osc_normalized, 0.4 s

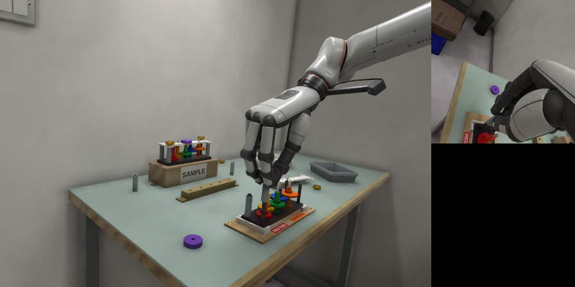R 399 321 920, 3 10 -99, -31 95 9, 2, tips 22 55 177, 34 76 178, 9 80 179, -14 59 87, -31 57 79. Base. Camera -83 515 1065, 97 -16 -17, -15 -99 7

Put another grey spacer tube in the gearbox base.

[0.005, -0.002, -0.065, 0.000, 0.000, 0.000, 1.00, 0.000, 0.000, 0.000, 0.000, 0.000, 0.000, 0.000, 0.000, 0.000, 0.000, 0.000, 0.000, 0.000, 0.000, 0.000, 0.000, 0.000, 0.000]
